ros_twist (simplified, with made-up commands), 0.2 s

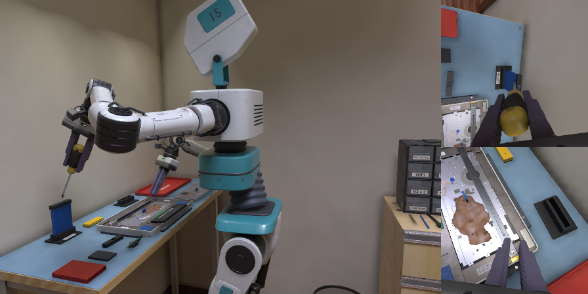R 439 -119 57, 29 41 -86, 81 -58 0, 16. L 462 322 266, 50 -5 -87, 85 22 48, 33. Base. Camera -277 1112 449, 30 -94 -14, -95 -30 -2

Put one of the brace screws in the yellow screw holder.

right_twist: {linear: {x: -0.002, y: 0.000, z: -0.053}, angular: {x: 0.00, y: 0.00, z: 0.00}}
right_gripper: {position: 0.016}
left_twist: {linear: {x: 0.000, y: 0.000, z: 0.000}, angular: {x: 0.00, y: 0.00, z: 0.00}}
left_gripper: {position: 0.023}
cmd_vel: {linear: {x: 0.000, y: 0.000}, angular: {z: 0.00}}
